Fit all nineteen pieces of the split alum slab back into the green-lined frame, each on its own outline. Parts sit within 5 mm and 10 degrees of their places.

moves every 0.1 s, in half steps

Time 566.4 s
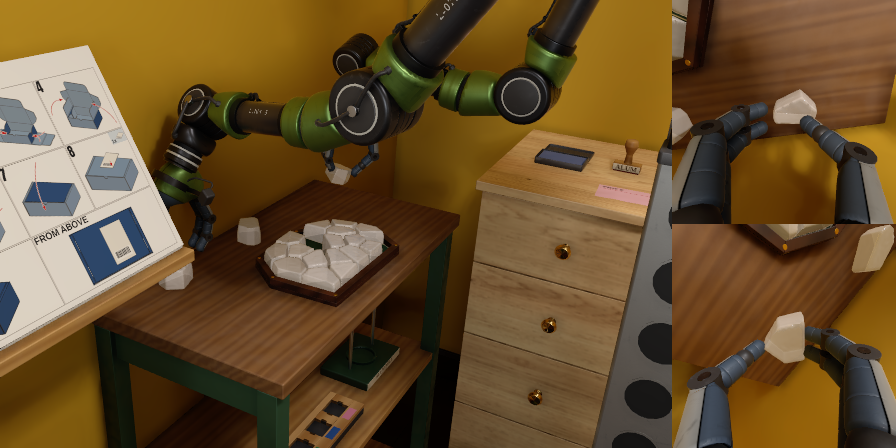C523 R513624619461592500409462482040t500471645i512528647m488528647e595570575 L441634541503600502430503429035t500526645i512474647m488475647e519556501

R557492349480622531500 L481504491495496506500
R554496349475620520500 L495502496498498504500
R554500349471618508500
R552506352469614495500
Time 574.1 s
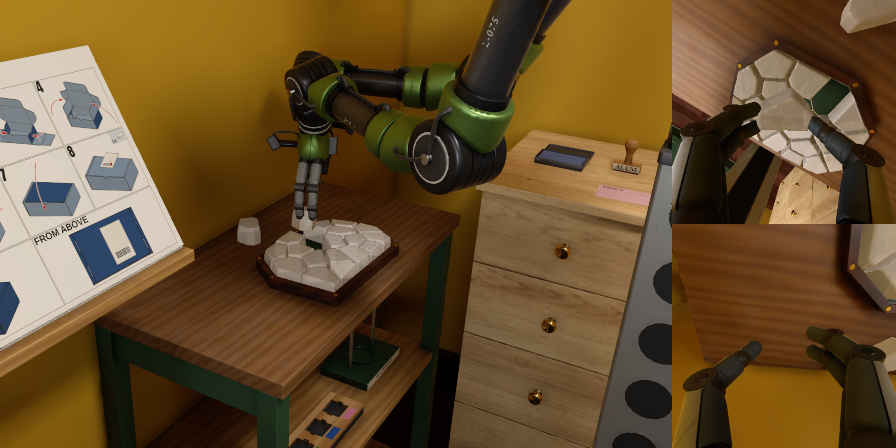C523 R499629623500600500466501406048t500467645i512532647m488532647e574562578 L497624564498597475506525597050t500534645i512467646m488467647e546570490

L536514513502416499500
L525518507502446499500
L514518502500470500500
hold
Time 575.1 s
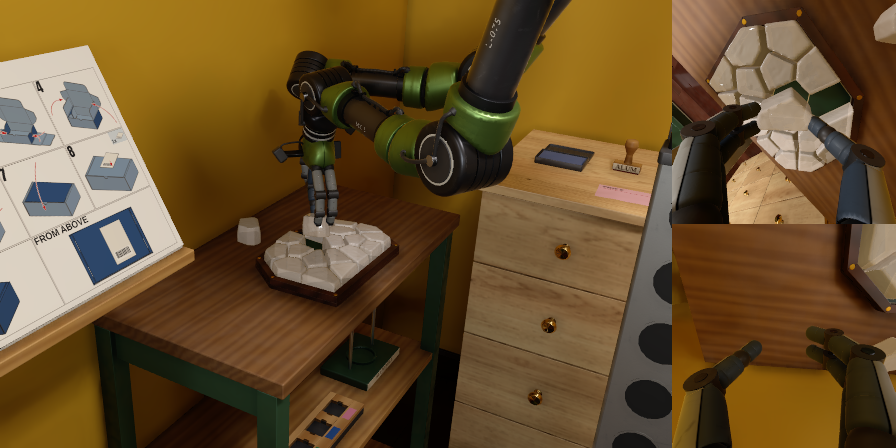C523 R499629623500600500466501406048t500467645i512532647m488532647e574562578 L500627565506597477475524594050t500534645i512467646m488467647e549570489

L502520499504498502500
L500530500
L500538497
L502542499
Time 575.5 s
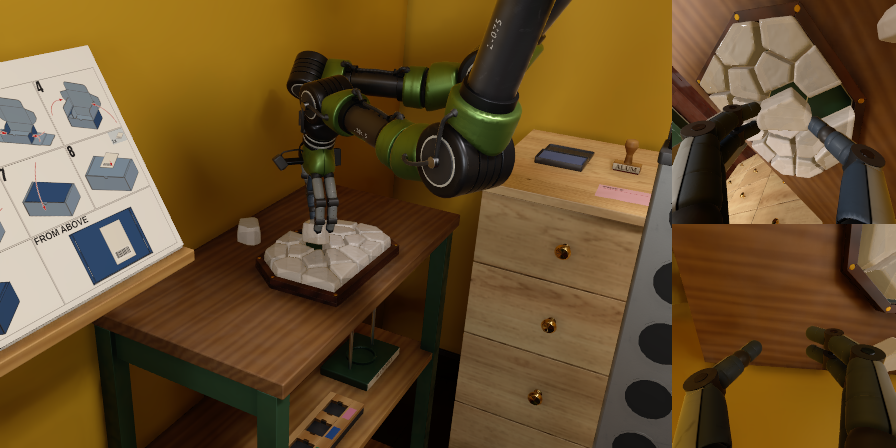C523 R499629623500600500466501406048t500467645i512532647m488532647e574562578 L500632565505597478474523594050t500534645i512467646m488467647e549570488

L502536499
L502530499
L502518499
L502512499
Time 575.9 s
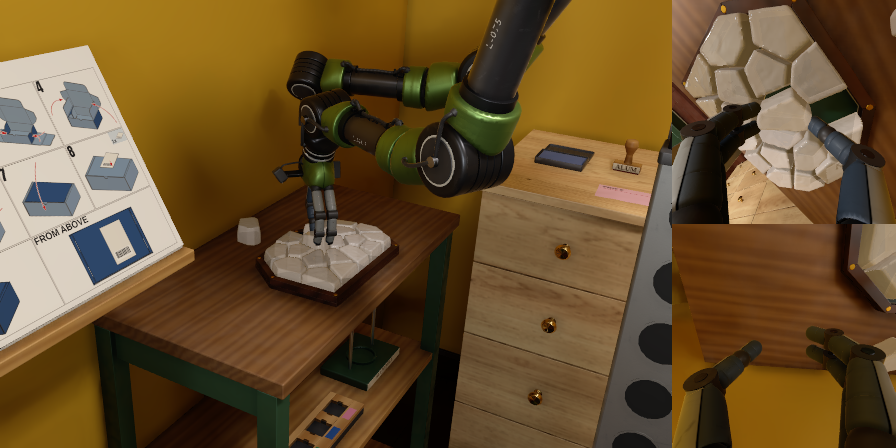C523 R499629623500600500466501406048t500467645i512532647m488532647e574562578 L500637565505597478474523594050t500534645i512467646m488467647e549570489

hold
hold
hold
hold
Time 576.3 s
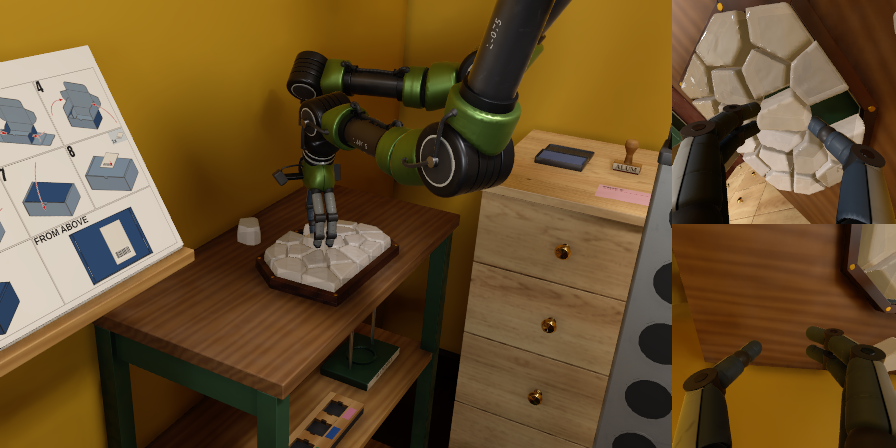C523 R499629623500600500466501406048t500467645i512532647m488532647e574562578 L500638565505597478474522594050t500534645i512467646m488467647e549570489

Rt500491500i500509500m500509500 L500498497t500494499i500504500m500504500
L500498497497498500500t500499500i500500501m500500501
L503496493492498499500t500502500i500498500m500498500
Ri500504500m500504500 L503494490488500496500t500503500i500498500m500498500
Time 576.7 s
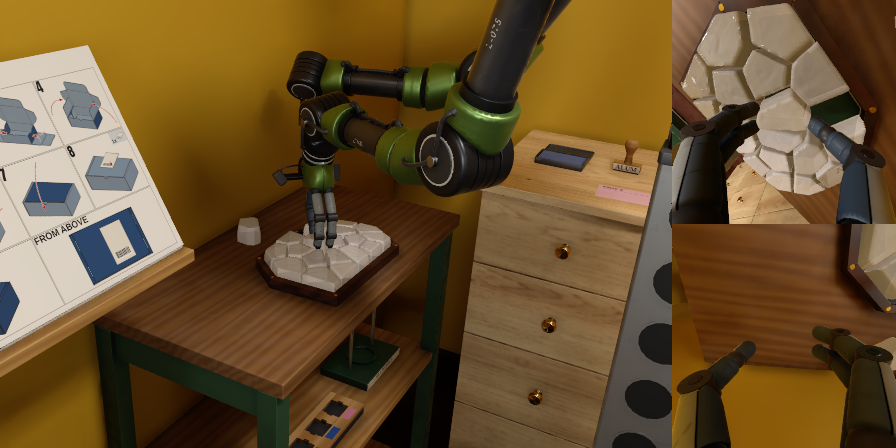C523 R499629623500600500466501406063t500459645i512540647m488539647e574562578 L500638565506597477474524593052t500535645i512465647m488466647e549570489

L503492490485500496500t500503500i500498499m500498499
L503492490487500495500m500498500
L504486495490500497500
R500498497 L504476495m500499500
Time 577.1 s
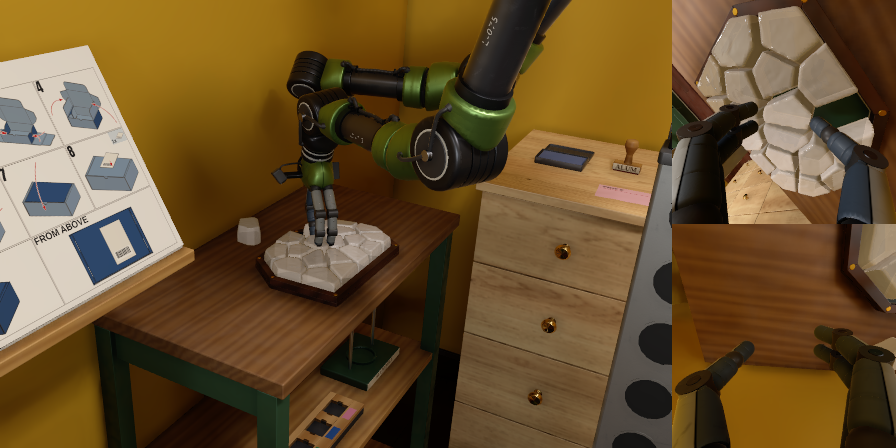C523 R499629623500600500466501406066t500458645i512541647m488541647e574562578 L501637564508595470474531591057t500538645i512464646m488464647e547569492

R494498487500494503500 L509462489500500500500
R480500472501488504500 L520450476504500502500
R457502447501474509500 L541446451512500504500
R436504423504462512500 L565446426521500505500
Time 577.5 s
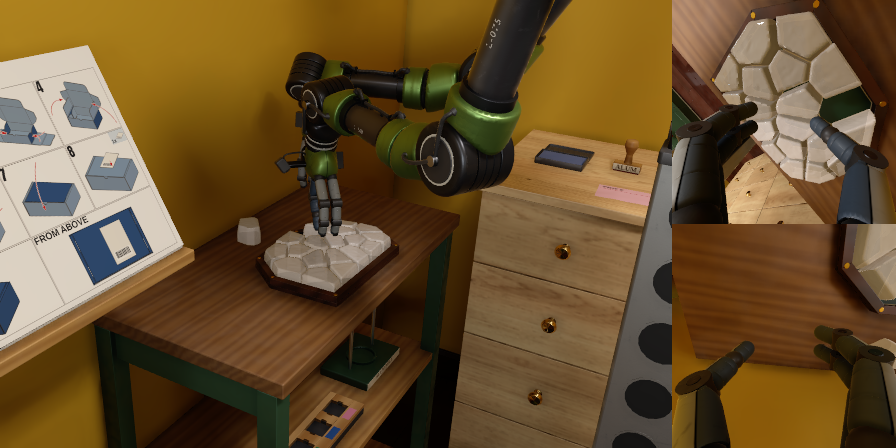C523 R496630620498600501472500404066t500458645i512541647m488541647e574562576 L503630561507596471474529592058t500538645i512463646m488463647e550571487

R418506401502450516500 L587454399529500506500
R406506388501444519500 L602460381533500508500
R398506381499440520500 L604466377535500507500
R398506381499440520500 L597470384532500507500
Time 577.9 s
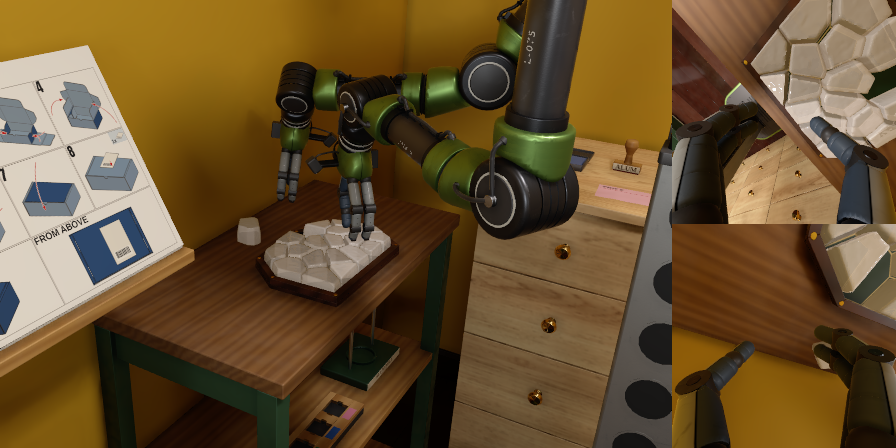C523 R482631604490599500500500400066t500458645i512541647m488541647e572562571 L517624545503599488473512596058t500538645i512463646m488463647e566574462

R409510393498446518500 L578478410526500506500
R422514411497454517500 L557484435518500504500
R444514439496468512500 L533490464
R467514464496480508500 L517494483
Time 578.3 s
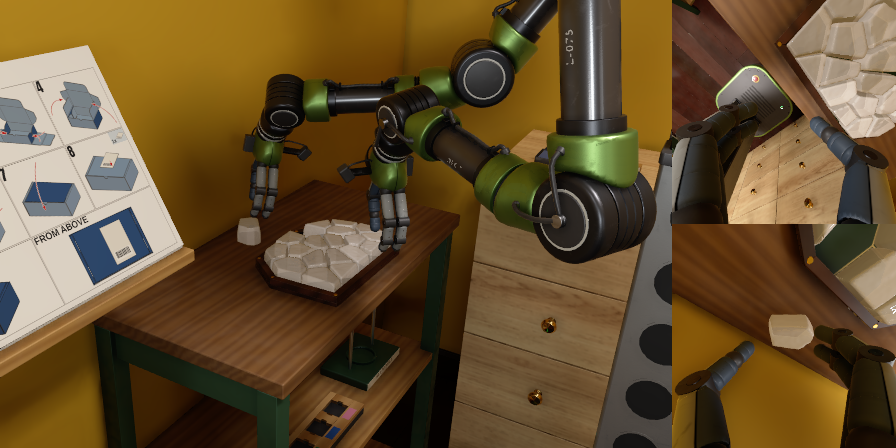C523 R468633588482598495527500404066t500458645i512541647m488541647e567559567 L528621533500600500473500596058t500538645i512463646m488463647e577570443

R486508483
R497504492
R500500497500498503500
R502498499
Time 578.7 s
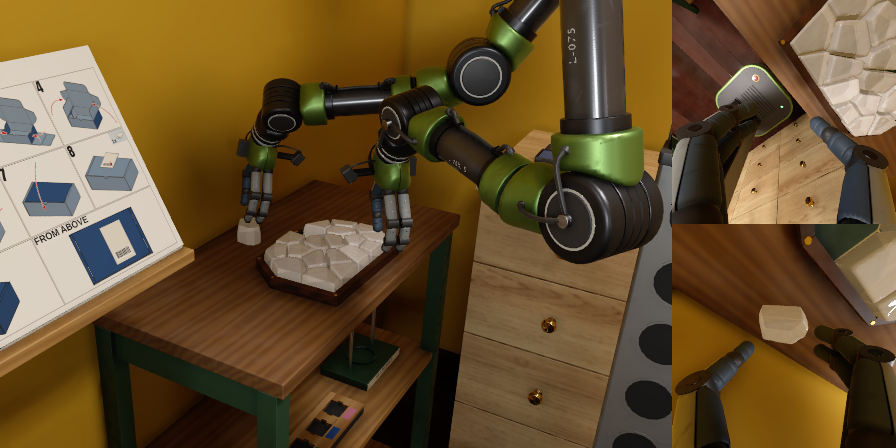C523 R466634586480598493531499405066t500458645i512541647m488541647e566559567 L528620532500600500473500596058t500538645i512463646m488463647e578569441

hold
hold
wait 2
R504498502 L501502502
hold
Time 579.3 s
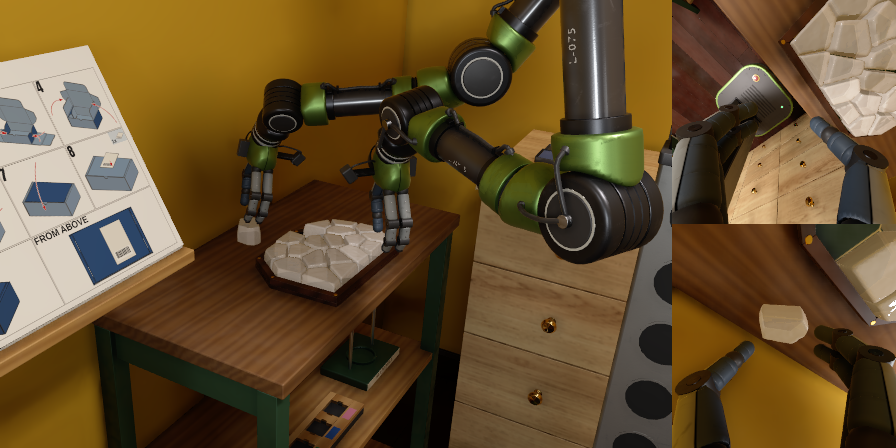C523 R466634586480598493531500405066t500458645i512541647m488541647e567559567 L528621532500600500473500596058t500538645i512463646m488463647e578569441

hold
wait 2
R502504499
R502510499
R502520499
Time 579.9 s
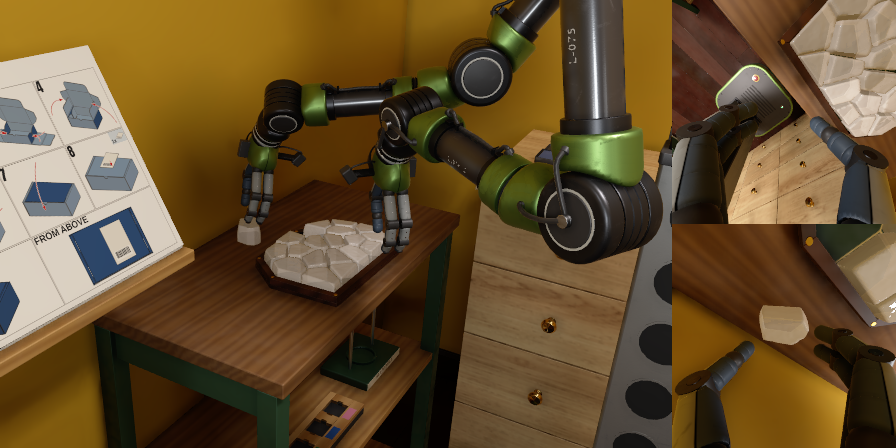C523 R466635586480598493531500405066t500458645i512541647m488541647e567559567 L528621532500600500473500596058t500538645i512463646m488463647e578569442

R503528500502498499500
R503536500
R503536500
R500530500
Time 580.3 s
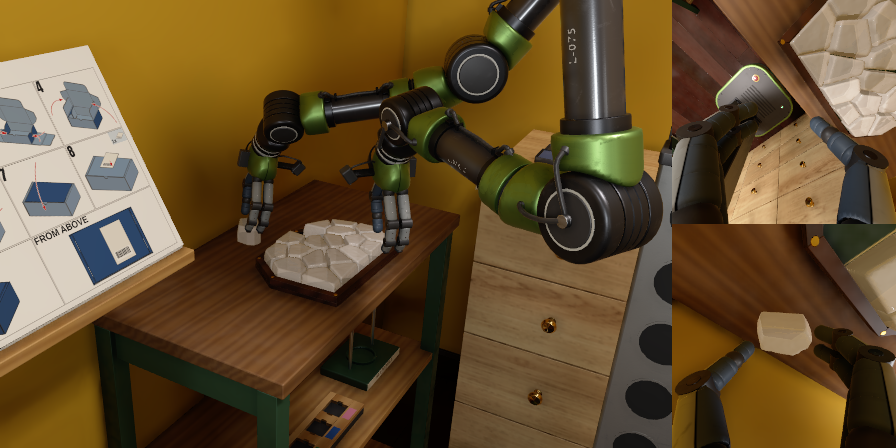C523 R466640586481598494532500405066t500458645i512541647m488541647e565558567 L528621532500600500473500596058t500538645i512463646m488463647e578569442

R502520499
R502512499
R503504500
hold
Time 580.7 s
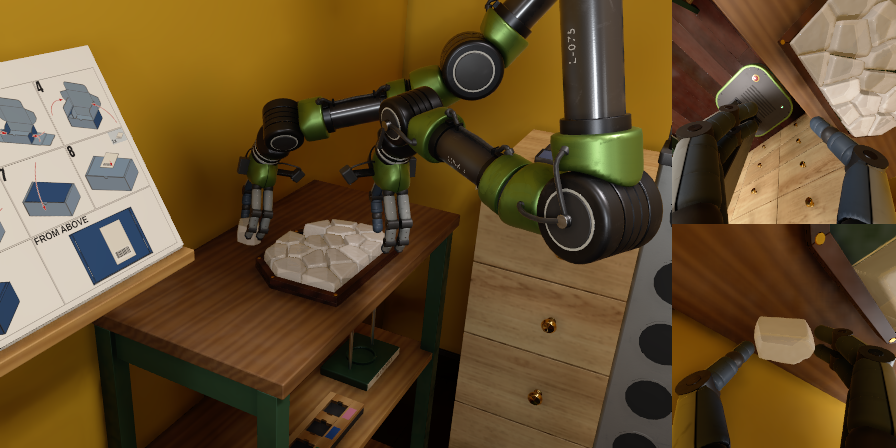C523 R466643586481598494532500405066t500458645i512541647m488541647e563557567 L528621532500600500473500596058t500538645i512463646m488463647e578569442

hold
Rt500504500i500496500m500496500
Rt500505500i500495500m500495500
R503498500498502501500t500505500
Rt500505500i500495500m500495500
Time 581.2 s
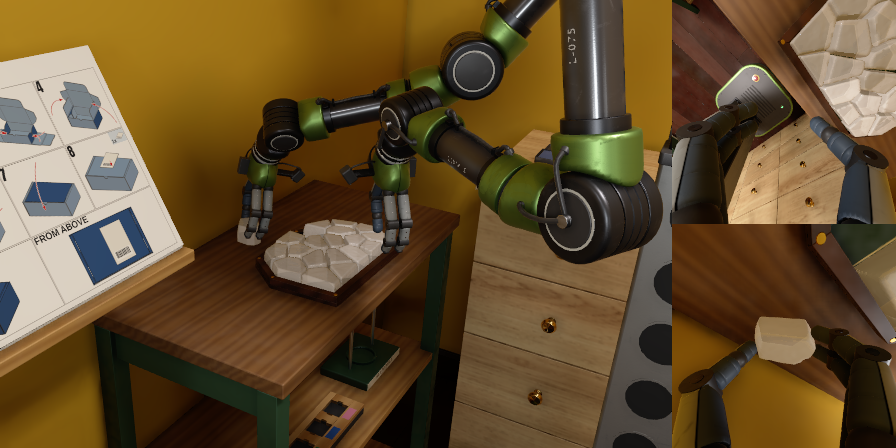C523 R466643587480598493532500405058t500462645i512537647m488537647e563557567 L528621532500600500473500596058t500538645i512463646m488463647e578569442

R503498500t500505500i500495500m500495500
Rt500501500i500499500m500499500
Rt500504499i500497499m500497499
R502496499t500508499i500494499m500494499
R502490499t500511499i500492499m500492499
R502480499t500510499
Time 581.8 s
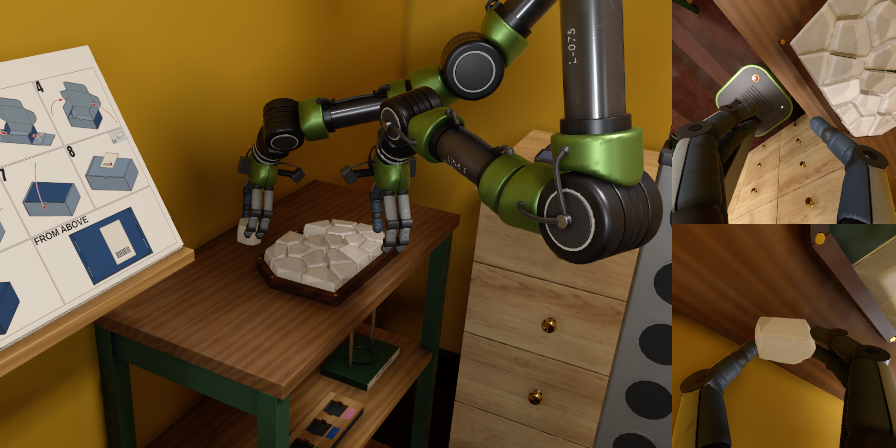C523 R466643587480598493531500405055t500464645i512536647m488536647e563557567 L528621532500600500473500596058t500538645i512463646m488463647e578569442

R503462500t500510499i500491499m500491499
R504446499500498500500
R513430498497490500500
R525422494493478497500
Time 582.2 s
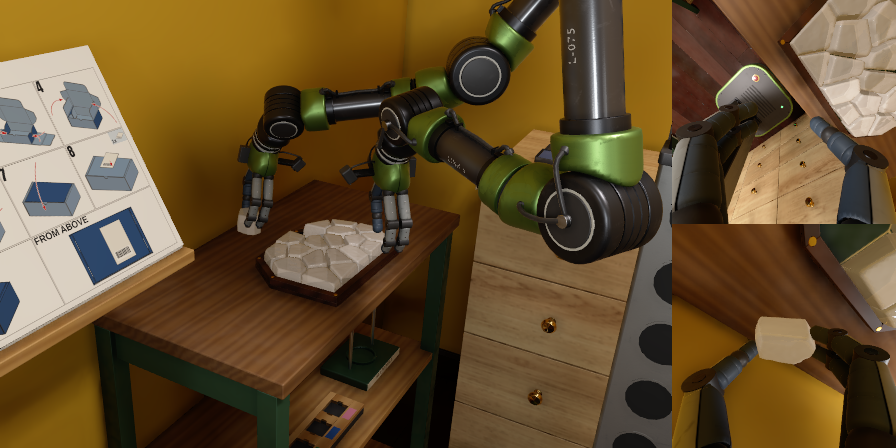C523 R467636586480598493532500405055t500464645i512536647m488536647e567559567 L528621532500600500473500596058t500538645i512463646m488463647e578569442

R551432486485456493500
R575446478479434491500
R601466473474414484500
R612480467472402478500
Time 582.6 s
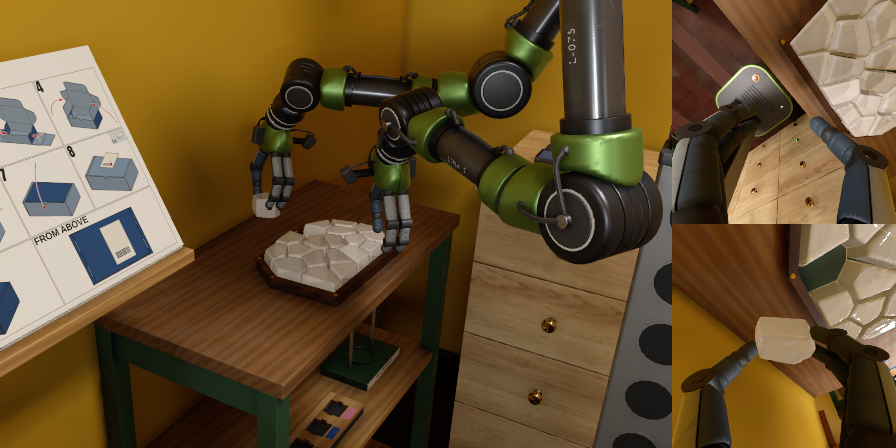C523 R477627583490597479558489420055t500464645i512536647m488536647e578565568 L528621532500600500473500596058t500538645i512463646m488463647e578569442

R603494469475408479500
R585506474481422479500
R554512483488448486500
R532514490494470492500
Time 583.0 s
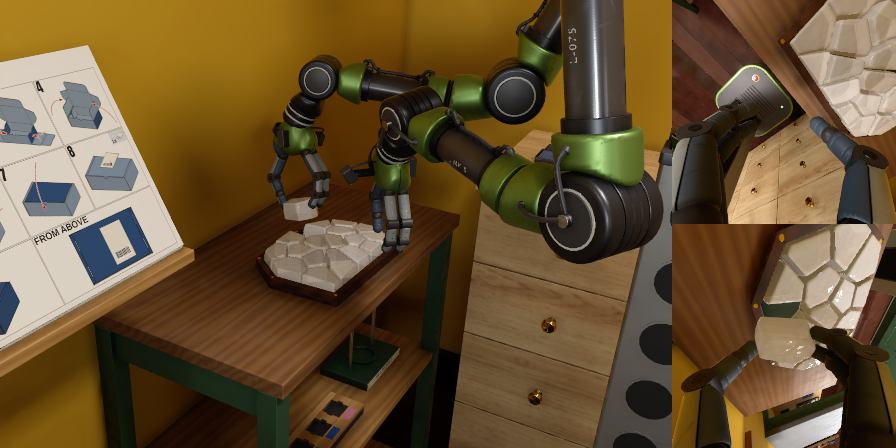C523 R492627579513594468585473455055t500464645i512536647m488535647e584567570 L528621532500600500473500596058t500538645i512463646m488463647e578569442

R514510495
hold
hold
hold
R503502500
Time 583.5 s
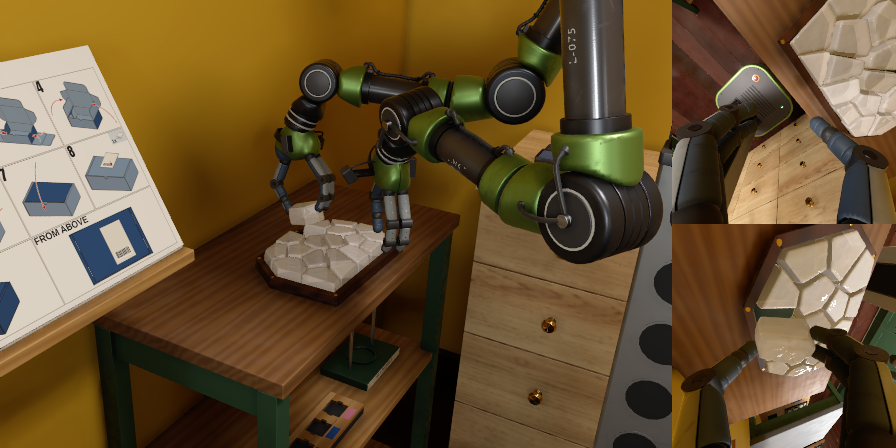C523 R493628578516593468587471460055t500464645i512536647m488535647e584567570 L528621532500600500473500596058t500538645i512463646m488463647e578569442

R503508500
R503520500500498500500
R504532499501498502500
R502538499
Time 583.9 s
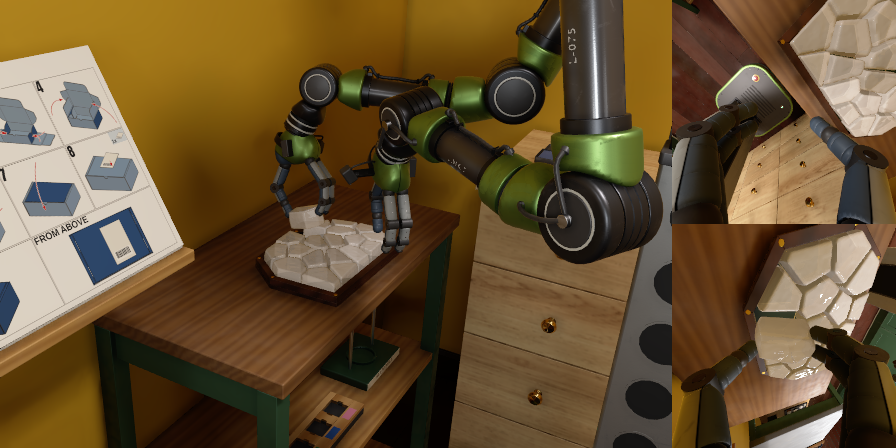C523 R493631578516593468587471460055t500464645i512535647m488535647e584567570 L528621532500600500473500596058t500538645i512463646m488463647e578569442

R502542499
R502536499
R503530500
R503520500
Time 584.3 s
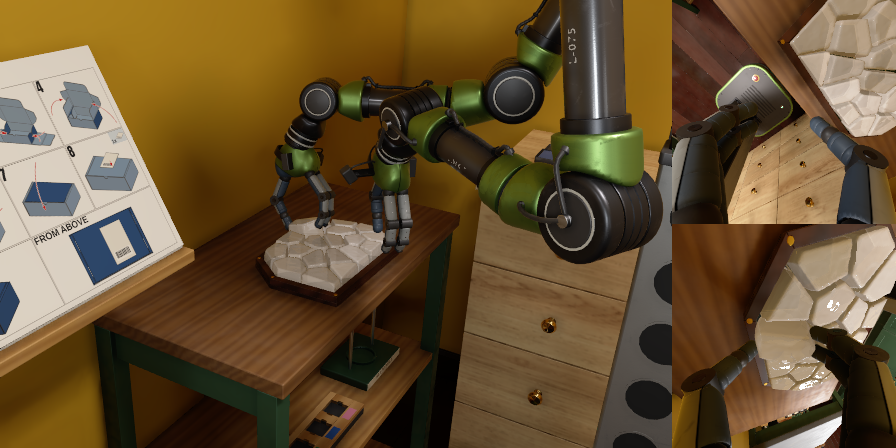C523 R493637578516594469587472460055t500464645i512535647m488535647e583567570 L528621532500600500473500596058t500538645i512463646m488463647e578569442

R503512500
hold
hold
hold
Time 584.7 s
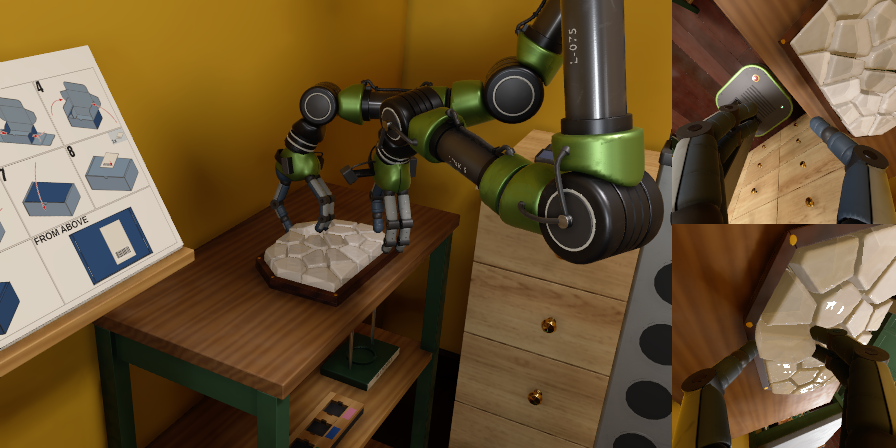C523 R494639578516594469587472460054t500464645i512536647m488536647e583567570 L528621532500600500473500596058t500538645i512463646m488463647e578569442

hold
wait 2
R502498499499500498500t500508498i500494499m500493499
R502498499499500496500t500503500i500498500m500498500
R503496498496500491500t500499500i500501500m500501500
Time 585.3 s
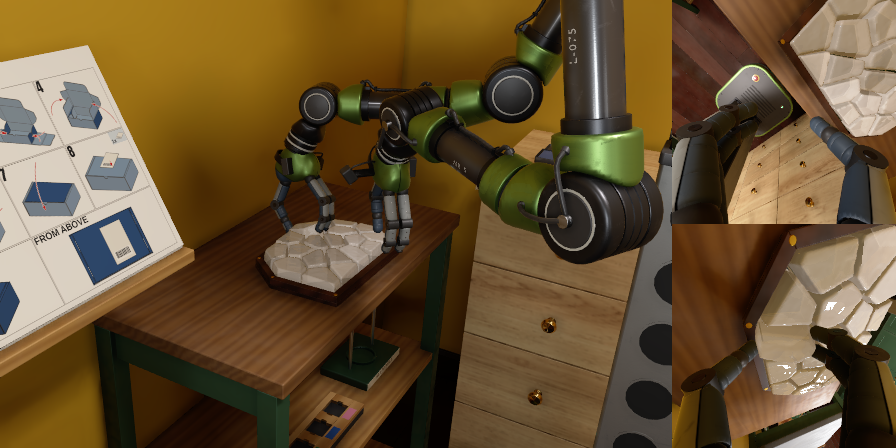C523 R494639578517593468587471460055t500464645i512536647m488536647e583567570 L528621532500600500473500596058t500538645i512463646m488463647e578569442

R508494497494500487500t500498500i500502500m500502500
R508490497494500487500t500497500i500503500m500503500
R508486497495500489500i500503500m500503500
R503472498t500497500m500502500
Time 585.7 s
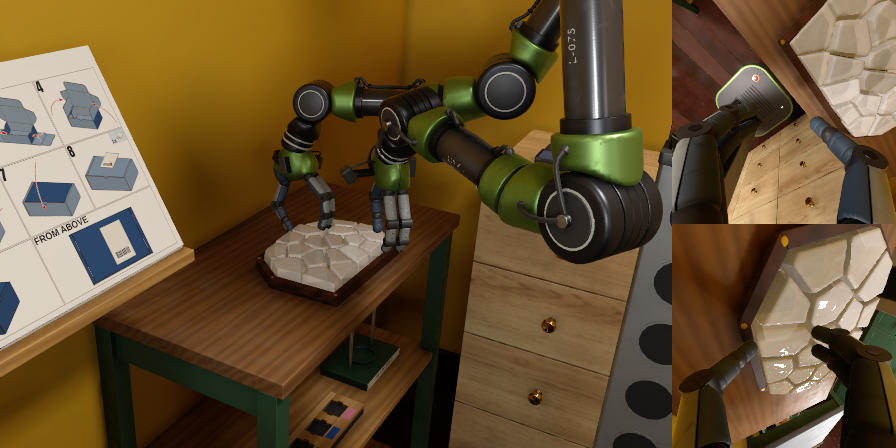C523 R494638578523591465585464461060t500461646i512538647m488539647e580566571 L528621532500600500473500596058t500538645i512463646m488463647e578569442

R495458496502500499500
R471438491513500508500t500499500
R448428483527500517500
R418430475542500529500
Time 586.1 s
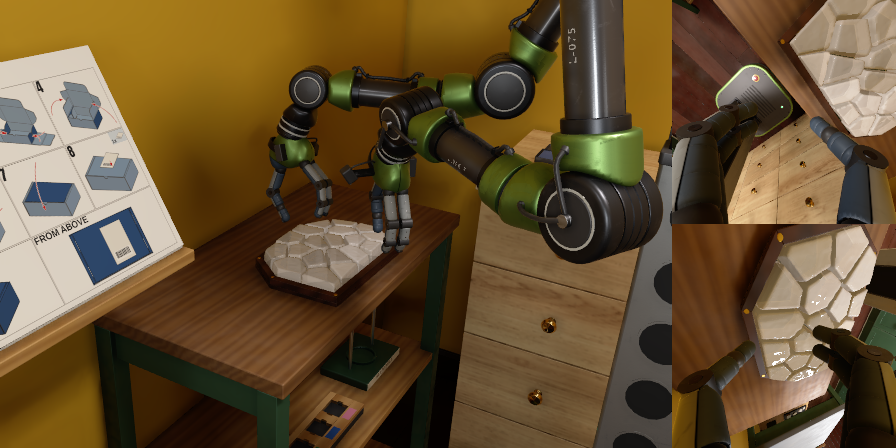C523 R491630577521593470586468460063t500459646i512539647m488539647e579565570 L528621532500600500473500596058t500538645i512463646m488463647e578569442

R401438467552500535500
R406452468549500534500
R425464474540500528500
R457480484
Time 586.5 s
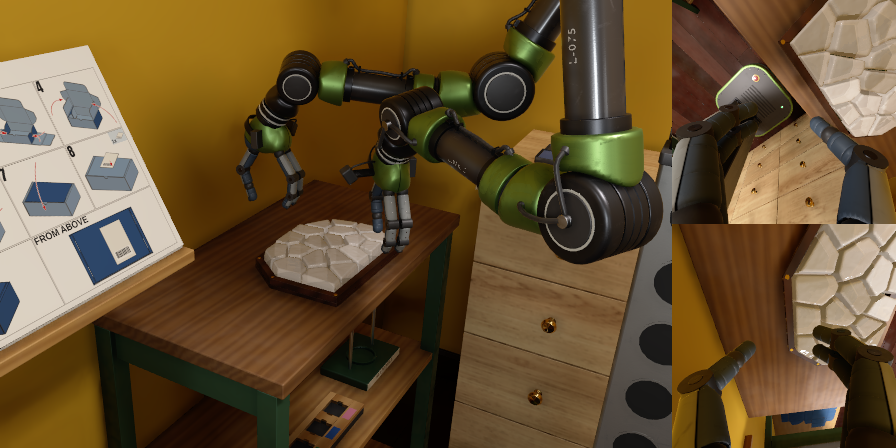C523 R476622573504600496589494455063t500459646i512539647m488539647e576564564 L528621532500600500473500596058t500538645i512463646m488463647e578569442

R480490492511500509500
hold
hold
hold
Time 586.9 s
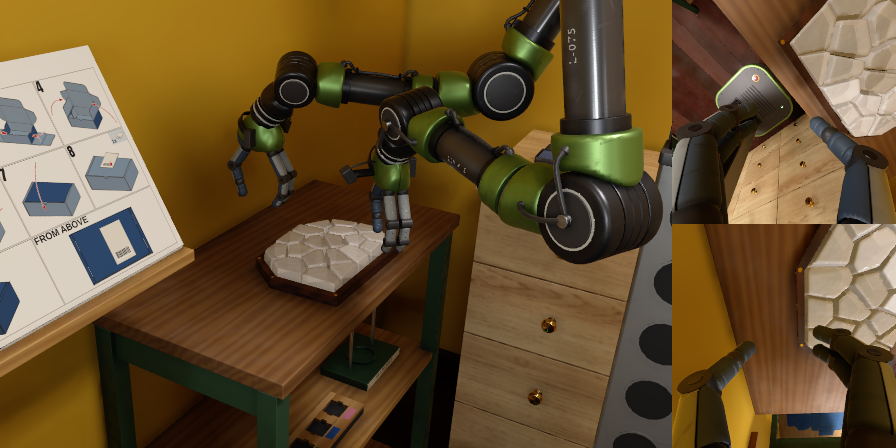C523 R473621572500600501589500454063t500459646i512539647m488539647e575564563 L528621532500600500473500596058t500538645i512463646m488463647e578569442

hold
R503498500
hold
hold
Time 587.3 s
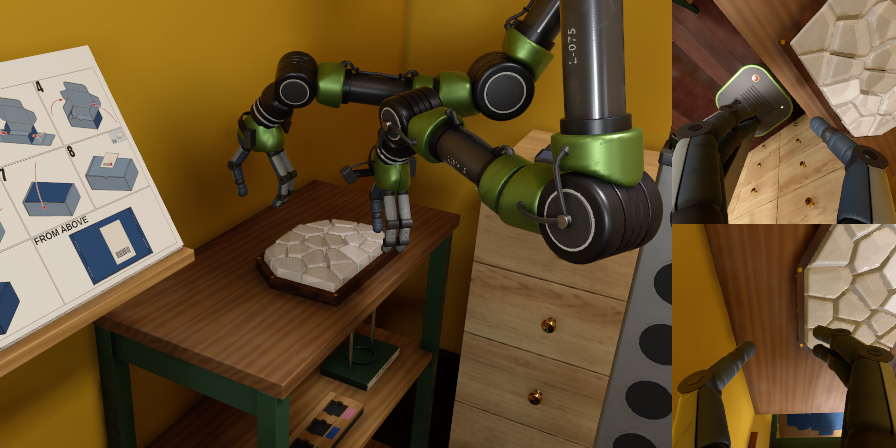C523 R473621572500600501589500454063t500459646i512539647m488539647e575564563 L528621532500600500473500596058t500538645i512463646m488463647e578569442

hold
hold
hold
hold
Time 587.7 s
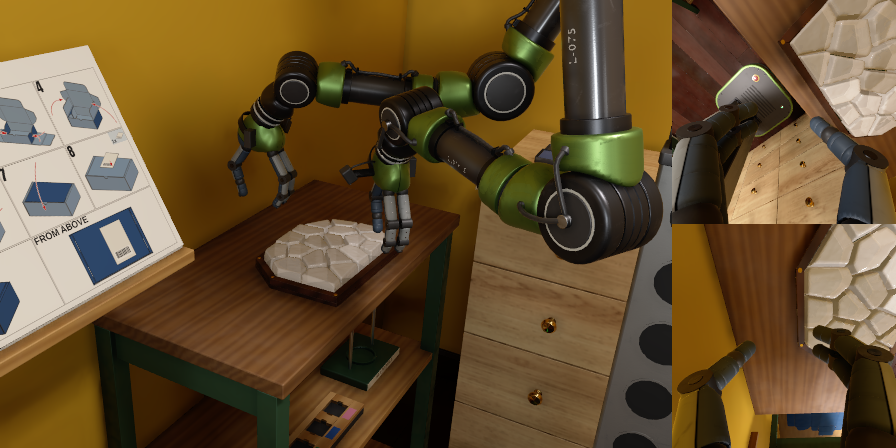C523 R473621572500600500589500454063t500459646i512539647m488539647e575564563 L528621532500600500473500596058t500538645i512463646m488463647e578569442

done
